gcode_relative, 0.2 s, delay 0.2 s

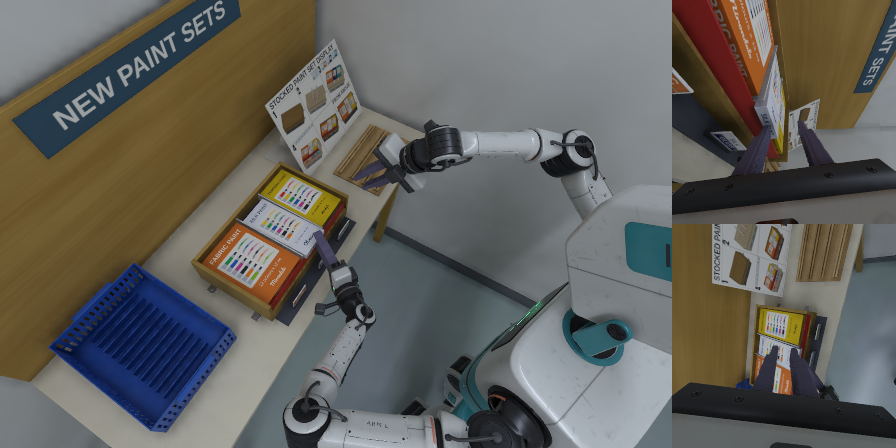R 615 39 327, 53 21 -82, -76 -30 -57, 22. L 626 162 123, 97 -22 -11, 13 5 99, 51. Base. Camera 228 473 1057, 38 -35 -85, -61 -79 5

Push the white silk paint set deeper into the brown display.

T2 G91 G1 X3.5 Y1.5 Z0.0
